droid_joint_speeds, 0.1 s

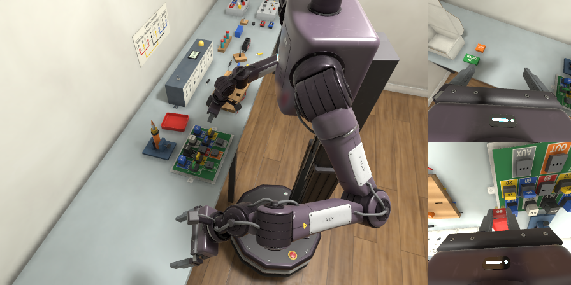R joints -21 27 -19 115 -9 -72 56, 365 -203 106, 29 -9 -95, 29 96 0, 28. L joints -34 25 53 126 -64 -26 -121, 397 455 322, 75 2 -66, 4 -100 1, 110. Torso joints 919. Base. Camera 269 721 1051, 6 -63 -77, -100 -6 -3

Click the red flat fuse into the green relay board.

[0.78, -0.03, -1.02, -0.35, 0.51, -0.27, 0.24, 0.85, 0.00, 0.00, 0.00, 0.00, 0.00, 0.00, 0.00, 0.00, 0.000, 0.000, 0.000, 0.00]
